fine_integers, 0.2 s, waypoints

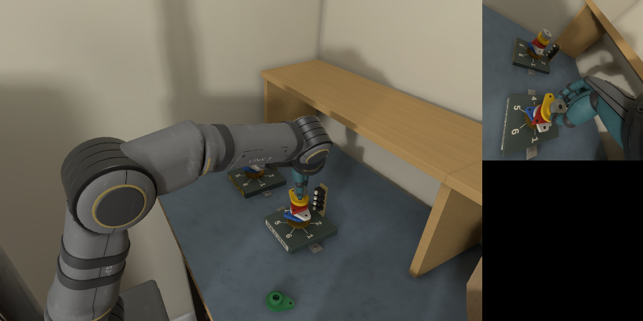R 520 120 123, -1 0 -100, 67 75 -1, 23, tips 12 21 104, 21 56 106, 5 56 105. Base. Camera 166 -340 584, 35 76 -55, 89 -44 -4
51969,12008,12259,-11175,-29293,118,2257,1176,2089,10424,2051,5619,10553,527,5593,10528,0,0,0

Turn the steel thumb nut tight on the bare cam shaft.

51962,12057,12275,-18417,-25460,55,851,1440,3793,9934,1917,4799,10344,452,4756,10244,-100,1,-2
